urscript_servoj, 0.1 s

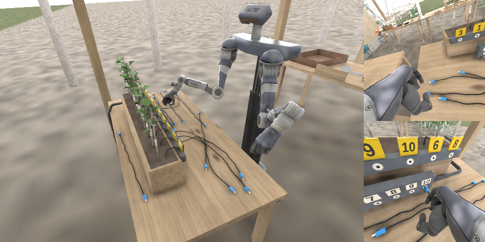R joints -29 38 64 88 -17 -72 17, 577 -278 94, 19 41 -89, 70 -69 -16, 15, tips 17 26 106, 17 68 108, 6 44 74, -10 40 66, -22 39 59. L joints 56 44 6 84 32 -104 -21, 424 543 219, 10 -28 -95, -94 -34 0, 16, tips 17 -25 107, 17 -68 107, 7 -44 74, -10 -40 66, -21 -39 59. Torso joints 686. Base. Camera 990 1062 854, -30 -78 -55, -92 39 -5
servoj([-0.5144, 0.6571, 1.1128, 1.5321, -0.2986, -1.2611, 0.2904]) # right
rq_move(214) # right
set_thumb([0.017, 0.026, 0.106]) # right
set_index([0.017, 0.068, 0.108]) # right
set_middle([0.006, 0.044, 0.074]) # right
set_ring([-0.010, 0.040, 0.066]) # right
set_little([-0.022, 0.039, 0.059]) # right
servoj([0.9839, 0.7630, 0.1017, 1.4619, 0.5660, -1.8145, -0.3657]) # left
rq_move(213) # left
set_thumb([0.017, -0.025, 0.107]) # left
set_index([0.017, -0.068, 0.107]) # left
set_middle([0.007, -0.044, 0.074]) # left
set_ring([-0.010, -0.040, 0.066]) # left
set_little([-0.021, -0.039, 0.059]) # left
set_torso([0.686])
set_base([0.000, 0.000, 0.0000])

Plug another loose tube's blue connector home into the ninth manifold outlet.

servoj([-0.5324, 0.6280, 1.1129, 1.5391, -0.1910, -1.2669, 0.1462]) # right
set_thumb([0.017, 0.025, 0.106]) # right
set_index([0.016, 0.068, 0.108]) # right
set_middle([0.006, 0.044, 0.073]) # right
set_little([-0.021, 0.039, 0.059]) # right
set_thumb([0.017, -0.026, 0.107]) # left
set_ring([-0.010, -0.041, 0.065]) # left
set_base([0.000, 0.000, 0.0002])
